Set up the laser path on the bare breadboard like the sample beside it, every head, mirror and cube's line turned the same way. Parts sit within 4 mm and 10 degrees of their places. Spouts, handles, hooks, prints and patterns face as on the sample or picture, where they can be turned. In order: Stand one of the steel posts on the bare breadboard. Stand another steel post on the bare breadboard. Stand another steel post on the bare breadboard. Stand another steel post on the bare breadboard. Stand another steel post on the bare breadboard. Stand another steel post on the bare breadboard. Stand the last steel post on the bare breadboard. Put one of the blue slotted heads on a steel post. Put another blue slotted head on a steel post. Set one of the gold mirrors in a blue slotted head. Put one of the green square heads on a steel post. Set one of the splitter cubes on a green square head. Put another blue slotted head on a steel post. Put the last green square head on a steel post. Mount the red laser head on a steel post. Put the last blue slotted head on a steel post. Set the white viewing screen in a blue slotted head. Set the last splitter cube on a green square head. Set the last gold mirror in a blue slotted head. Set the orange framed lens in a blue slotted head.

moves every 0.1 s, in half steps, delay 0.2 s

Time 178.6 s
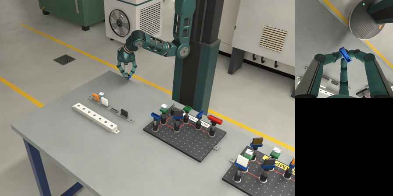C537 R481716592500600500587500450014t500487652i517510653m490506652e552684608

R500490500e500490500
R500474500e500474500
R500458500e498460500
R500448500e496456499
R500446500e496456499
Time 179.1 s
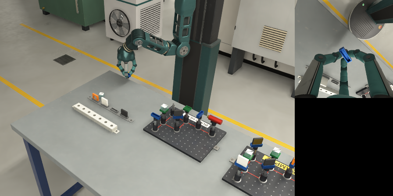C537 R481713592500600500587500450014t500487652i517510653m490506652e552679608

R500452500e498456500
R500458500e500456500
R500470500e504458501
R500484500e506470503
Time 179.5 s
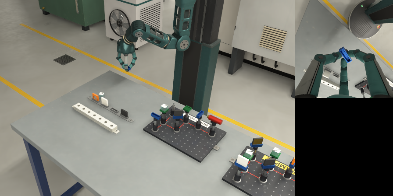C537 R481702592500600500587500450014t500487652i517510653m490506652e552670608

hold
hold
hold
hold
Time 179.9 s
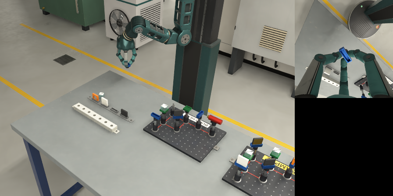C537 R481699592500600500587500450014t500487652i517510653m490506652e552666608

R506500491500496500500
R514500478500490500500
R528502461500482500500
R539502446500474500500
